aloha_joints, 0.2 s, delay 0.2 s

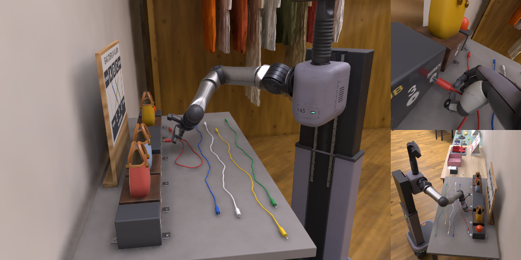R joints 143 90 17 115 45 100 -11, 364 -475 33, 35 -30 -89, -65 -76 0, 5, tips 14 26 90, 15 51 92, 5 37 62, -8 34 55. Torso joints 766. Base. Camera 1209 509 562, -66 -66 -35, -70 72 -4
[2.497, 1.574, 0.295, 2.013, 0.791, 1.744, -0.185, 0.06, 0.014, 0.026, 0.090, 0.015, 0.051, 0.092, 0.005, 0.037, 0.062, -0.008, 0.034, 0.055, 0.766, 0.000, 0.000, 0.000]

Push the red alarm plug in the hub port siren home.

[2.497, 1.573, 0.294, 2.012, 0.791, 1.743, -0.185, 0.00, 0.015, 0.031, 0.091, 0.016, 0.045, 0.092, 0.005, 0.037, 0.062, -0.008, 0.034, 0.056, 0.766, 0.000, 0.000, 0.000]
